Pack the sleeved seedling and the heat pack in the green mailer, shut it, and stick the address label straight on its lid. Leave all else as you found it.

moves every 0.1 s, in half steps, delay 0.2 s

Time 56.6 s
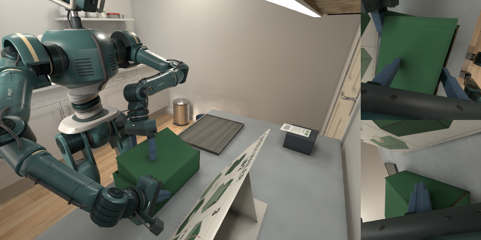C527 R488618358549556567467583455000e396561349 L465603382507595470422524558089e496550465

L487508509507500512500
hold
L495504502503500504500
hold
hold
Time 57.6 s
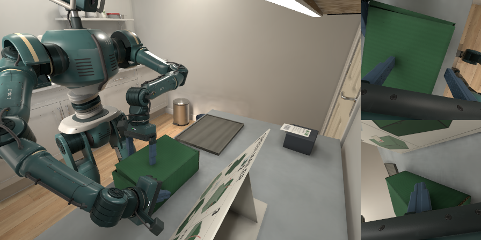C527 R488618358549556567467583455000e396561349 L462608384499597476420513559100e495553466

R501498498 L496516503
R503494484 L497516501
R504486469498498499500 L496512503
R500476469488492492500 L496488503e503488495
R495472478477484487500 L498464504505500503460e507474495
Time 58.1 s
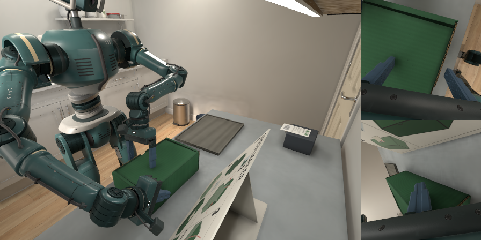C527 R488617357549556567467583455000e397560349 L462610384500597475421515559100e495554466

R492468485472480484500 L510458512509494491460
R490468488472478484500 L522468524515490478460
R487470489472478484500 L534480536518486471460
R486472491474478485500e480472481 L543482543517486468460
R487474496473476487500 L552484554516486468460
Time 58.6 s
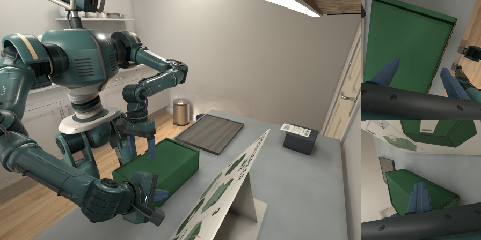C527 R486609350546564562486574434000e393554344 L465603388511598484419518556074e496546463

R486474497473476487500 L561484563514486467500
R485476499473476487500 L570484572512486466500
R483476498473476487500 L577486580509488467500
R484478501474474490500 L580488583509488469500e530472548
R483480503474474490500 L580490583507490472500
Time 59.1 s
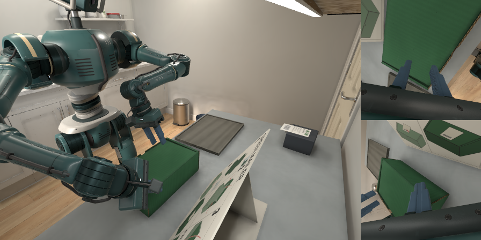C527 R482602349542573554511555417000e387547341 L482599404541591498421537549030e501540469

R482482505474474490500 L581490581505492476500
R481484506476472490500 L581492581502492477500
R481484506475472492500 L580494579502494479500
R481484506475472492500 L580496579501494480500
R480486508477472493500 L580496579498496481500e515484583
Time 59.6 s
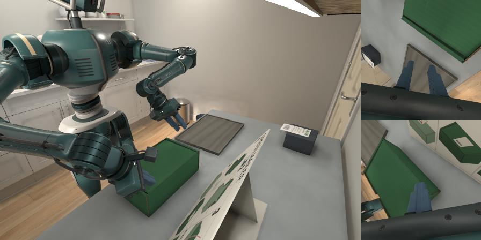C527 R477597350537581545536532413000e383543338 L504596425562578505428554544030e509535487

R481488511477470493500e489480495 L580496579497496483500e512480586
R480490510476470495500 L580498579496498485500e504486589
R480490510478470496500 L579500576496498485500e499488589
R479494512478470496500 L581502577496498485500
R481494511478470496500 L581502575494500486500
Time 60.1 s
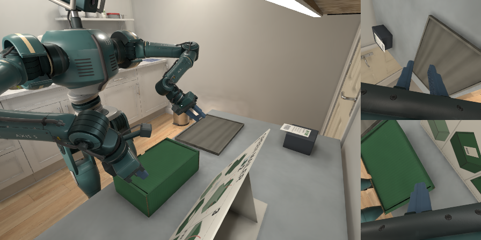C527 R472594353531588535561510421000e379538337 L526596446573568505436566540030e511531511

R480496510479468498500 L581504575494502486500
R480498513479468498500 L580504574492502485500
R480500513479468497500 L581506572491502487500e473498578
R481500511480468499500 L581506571491504487500e471498568
R481502511480468499500 L584506570491506487500e469502563
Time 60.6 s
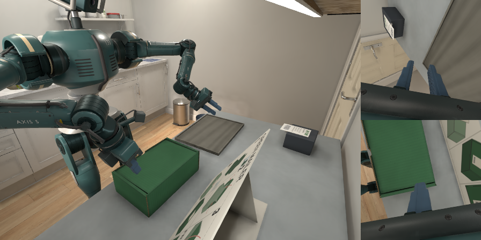C527 R467593355526593526579495439000e378537337 L545597463581559501445575536030e508531530

R483506512482466500500 L582512569488506488500e469506560
R482508509481466502500 L583512567486508489500e472504549
R482506509483468503500 L585514563484512488500
R490502506489480499500 L587516558482514487500
L586520553480516486500
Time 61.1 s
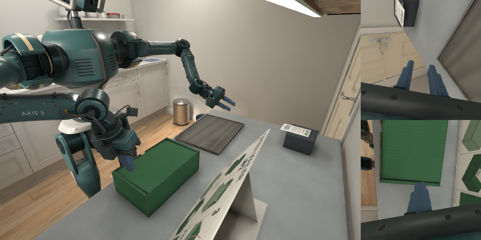C527 R462594359519597515595486471000e377535336 L571599483587548490457585530030e499532549

L575520538479520488500
L563522526478522490500
L549522513482522491500
L536522500484520492500
L529520492483520494500
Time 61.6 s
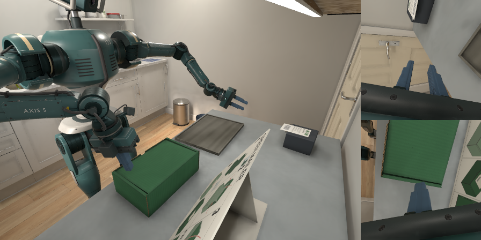C527 R461594359519597513596484477000e377535336 L591605494588535467471594520030e498539549

L518518491488516497500
L509510495494508499500
L502500496
hold
hold
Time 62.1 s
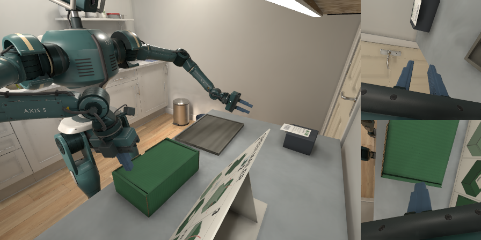C527 R461594359519597513596485477000e377535336 L596609493584528453476596514030e499545546

B501502495
B505509481
B511517464
B515524451
B516525447
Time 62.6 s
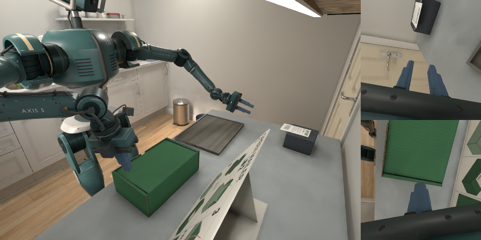C527 R460594358519597513596484475000e375535337 L597609489583528451476596514030e502545544

B514522453
B509515468
hold
R497500501
hold
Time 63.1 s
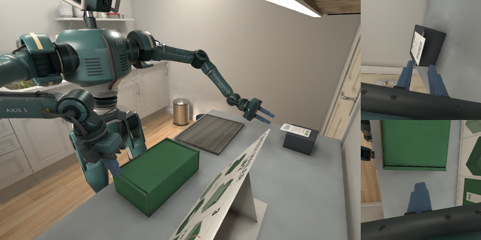C527 R454594353521597509590485459000e366535347 L612609457573528437479596518030e527545528

hold
hold
hold
hold
L519508478500500500496
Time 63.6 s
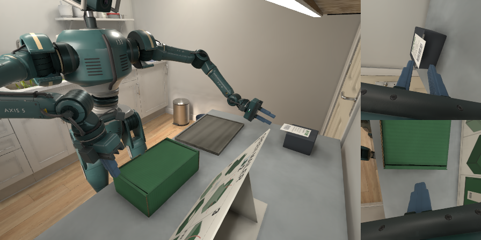C527 R453594353521597509590485459000e366535346 L611609458573528438479596518030e526545529

L541516457
L544516455
L538512467
L531510477
L527508480
